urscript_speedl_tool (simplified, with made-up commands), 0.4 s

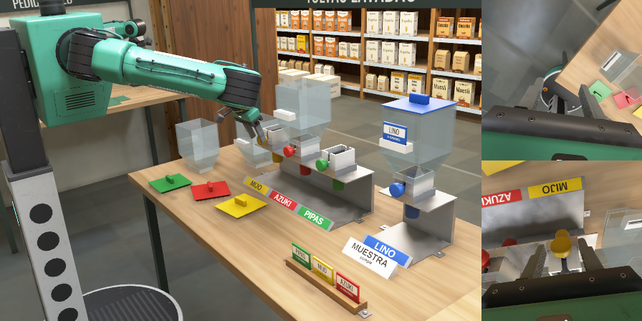R 19 515 1556, 33 92 23, -55 -1 84, 55. L -438 350 1923, 0 100 1, 86 1 -50, 60. Base. Camera 710, -3 36 93, 100 8 0

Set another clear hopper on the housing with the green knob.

right: speedl(in_tool([-0.067, 0.055, -0.088, 0.00, 0.25, 0.02]), a=5)
right: rq_move(186)
left: speedl(in_tool([-0.001, 0.000, -0.001, 0.00, 0.00, 0.00]), a=5)
left: rq_move(117)
set_base([0.000, 0.000, 0.000])
